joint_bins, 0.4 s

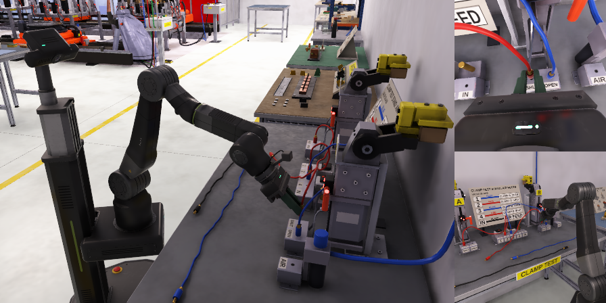R joints 36 30 71 13 34 -18, 578 -427 951, 63 -31 -71, -44 -90 0, 14. Torso joints 271. Base. Camera 249 -1300 1548, 13 90 -42, 99 -14 -1

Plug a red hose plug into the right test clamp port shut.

128 129 130 129 125 126 0 128 128 128 128
